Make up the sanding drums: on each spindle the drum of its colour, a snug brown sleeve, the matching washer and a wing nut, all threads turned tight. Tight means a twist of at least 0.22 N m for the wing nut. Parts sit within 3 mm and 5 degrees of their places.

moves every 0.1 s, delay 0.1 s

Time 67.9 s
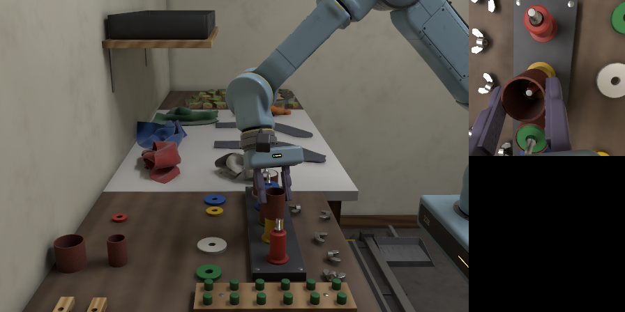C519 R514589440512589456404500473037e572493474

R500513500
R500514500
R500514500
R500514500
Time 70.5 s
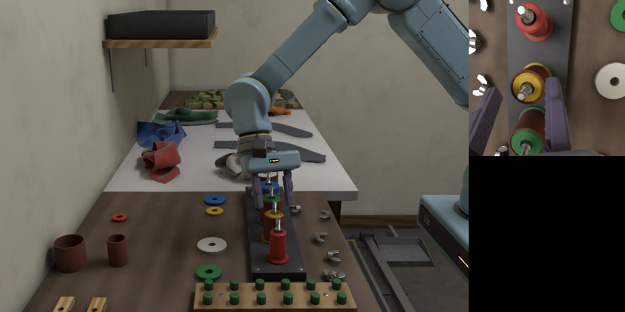C519 R512586439510589455403500478046e572493473

R466461496498520500500
R452473494497528500497
R442490493497534500500
R438504493497537501500
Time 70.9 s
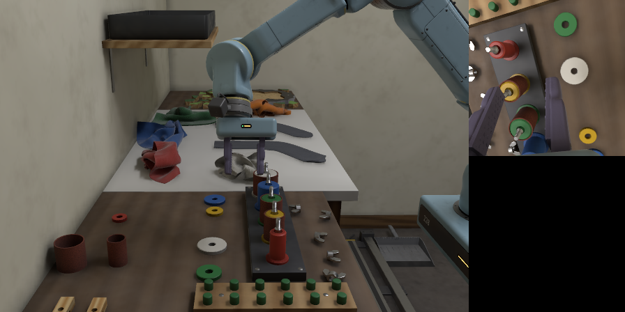C519 R496573437496588452401500510043e573493471

R437515494497538502500
R438522495497538503500
R440527496497537503500
R442530497498535503500
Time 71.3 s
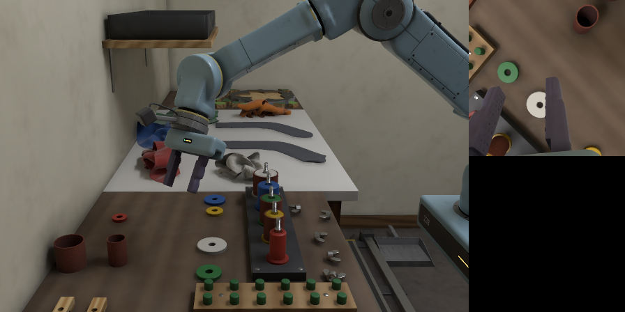C519 R466582434465585461426501567043e560509459

R446532497499532503500
R456530497499526503500
R471523498499518503500
R483515500499511502500
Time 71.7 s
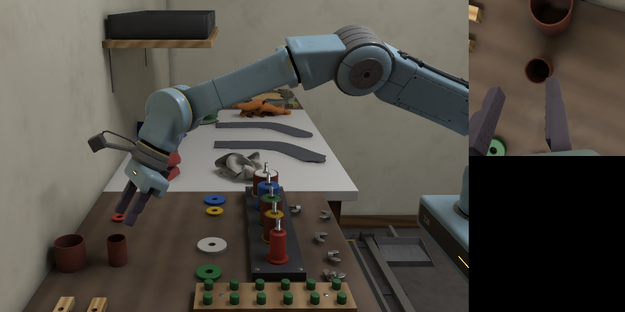C519 R448593433451584475454500589043e553526450

R492507501500505501500
hold
hold
hold
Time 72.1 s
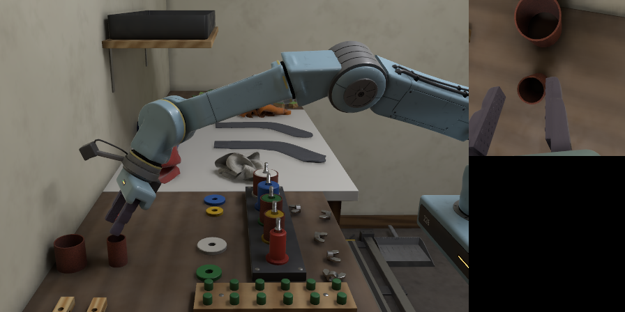C519 R445595433449583478461500592043e550532448

R501503500
R501507499
R501513499
R501518499
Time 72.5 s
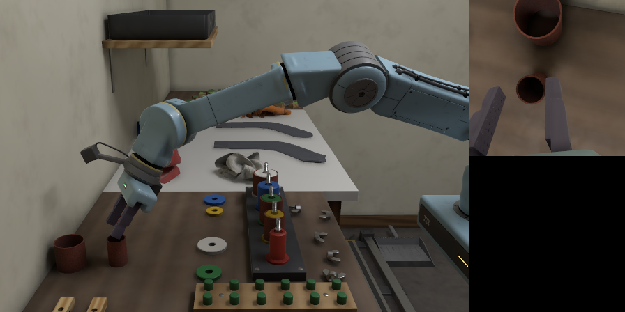C519 R445598432449583478461500592043e550533448

R501518499
R501514498
R501509498
R501504498
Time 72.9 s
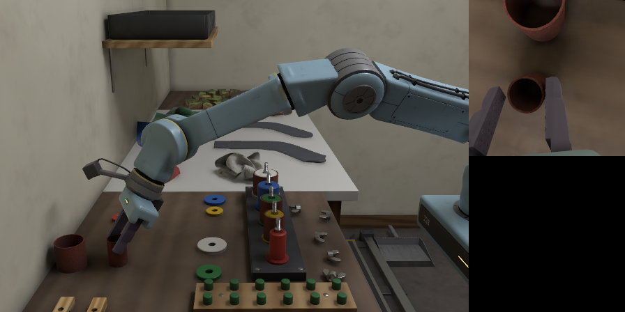C519 R446604432449583478461500592043e549536447

R500501499
R500500499
hold
R500500500500500500481
hold
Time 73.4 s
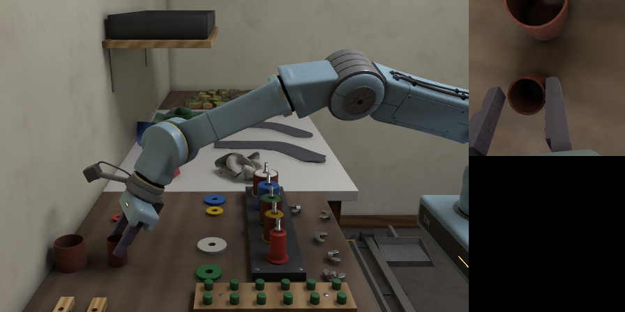C519 R446605431449583478461500592043e549536447

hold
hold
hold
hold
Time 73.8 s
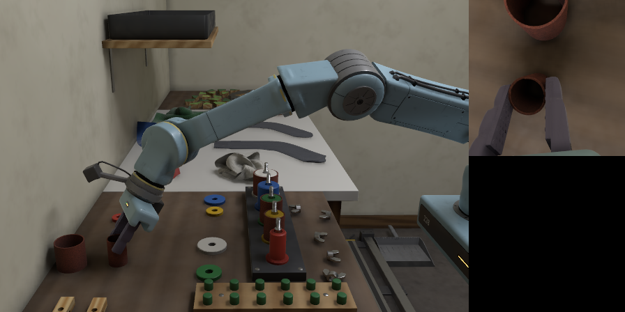C519 R446605432449583478461500592032e549536447

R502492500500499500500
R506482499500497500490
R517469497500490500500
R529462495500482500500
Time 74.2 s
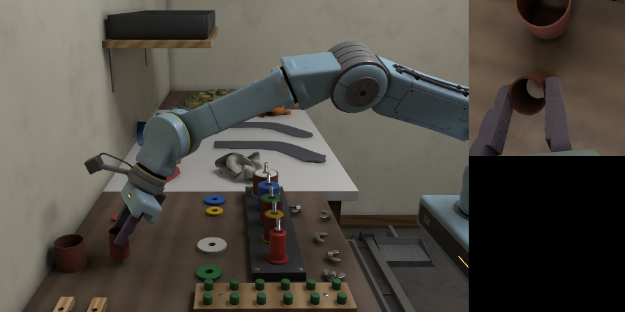C519 R449597431450583474454500589032e552528449

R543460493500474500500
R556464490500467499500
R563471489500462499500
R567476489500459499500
